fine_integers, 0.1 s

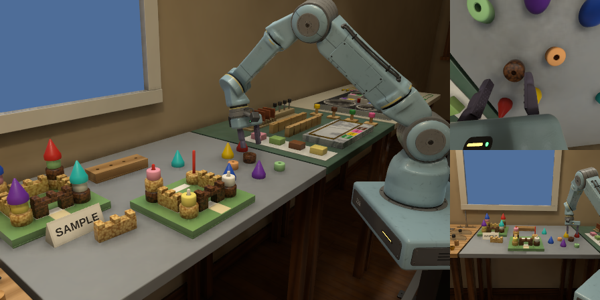R 498 -242 67, -16 21 -96, 79 61 0, 56. Camera 609 892 439, -4 -94 -33, -100 4 1
49805,-24242,6714,-12806,-25972,-1735,5619

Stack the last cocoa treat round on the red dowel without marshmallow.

49881,-24212,4035,-12814,-25966,-1741,5619
